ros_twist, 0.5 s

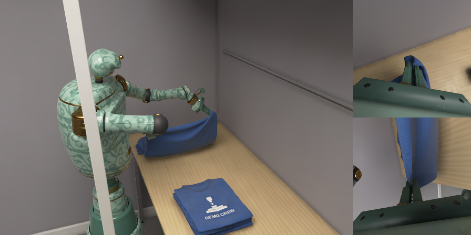R 209 245 214, -16 76 -63, 32 -56 -76, 4. L 560 386 282, 74 8 -66, -11 -96 -25, 6. Base. Camera 591 -1439 1072, -12 91 -41, 99 11 -4

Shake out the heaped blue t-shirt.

right_twist: {linear: {x: -0.034, y: 0.057, z: 0.000}, angular: {x: 0.00, y: -0.01, z: 0.04}}
right_gripper: {position: 0.004}
left_twist: {linear: {x: -0.038, y: 0.073, z: 0.000}, angular: {x: 0.00, y: 0.00, z: 0.04}}
left_gripper: {position: 0.007}
cmd_vel: {linear: {x: 0.023, y: -0.050}, angular: {z: -0.045}}
